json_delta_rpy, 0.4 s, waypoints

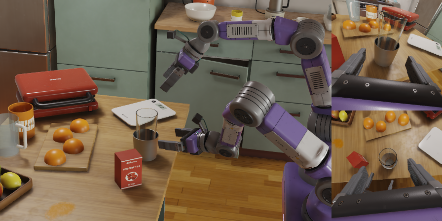R 571 -154 1192, 58 5 -81, 9 -100 1, 94. L 542 -107 1005, 89 -38 -24, -39 -92 1, 94. Camera 301 1515 1899, 14 -89 -43, -98 -18 4

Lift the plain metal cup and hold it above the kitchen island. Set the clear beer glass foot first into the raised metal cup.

{"done": true}
